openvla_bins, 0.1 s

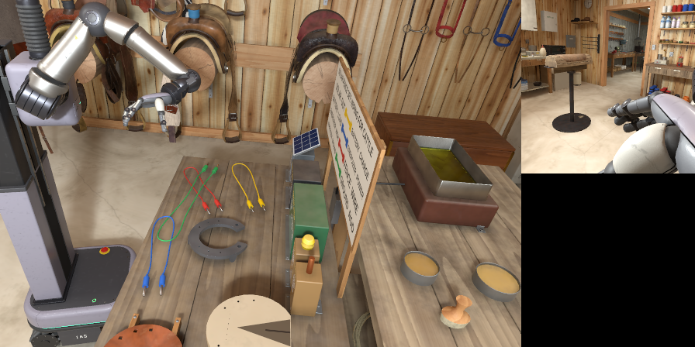R -309 -132 992, -7 94 -34, -93 -18 -33, 81, tips 13 -10 103, 18 89 104, 3 90 105, -11 90 102. Base. Camera 759, 7 -84 -54

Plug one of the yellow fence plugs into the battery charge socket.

128 128 128 128 128 128 255 128 128 128 128 128 128 128 128 128 128 128 128 148 138 122
